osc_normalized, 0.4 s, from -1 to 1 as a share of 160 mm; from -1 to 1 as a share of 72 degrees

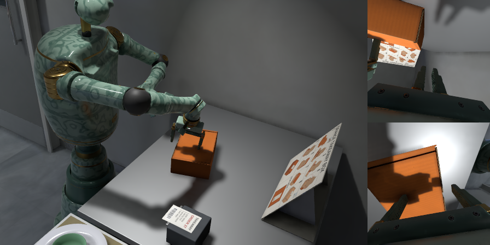R 495 -63 103, -13 13 -98, -99 0 13, 110. L 447 139 142, 96 0 -30, -1 100 -1, 16. Base. Camera 675 -1262 980, -13 83 -54, 98 20 6

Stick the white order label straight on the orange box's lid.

[0.043, -0.313, 0.194, -0.026, -0.131, -0.026, -0.27, 0.000, 0.000, 0.000, 0.000, 0.000, 0.000, 0.70, 0.000, 0.000, 0.000]
